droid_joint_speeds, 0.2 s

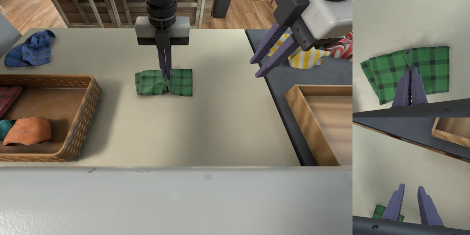R joints 133 50 -113 117 -72 82 -37, 425 -209 906, 21 0 -98, -96 -17 -21, 30. L joints 106 12 -104 78 108 -83 62, 501 33 807, -1 0 -100, 0 -100 0, 3. Torso joints 193. Base. Head 0 60. Camera 137 0 1145, 50 0 -87, 0 -100 0

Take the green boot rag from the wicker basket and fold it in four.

[0.00, 0.00, 0.00, 0.00, 0.00, 0.00, 0.00, 0.76, 0.08, 0.00, 0.08, -0.04, 0.06, -0.13, -0.02, 1.00, 0.000, 0.000, 0.000, 0.00, 0.00, 0.00]
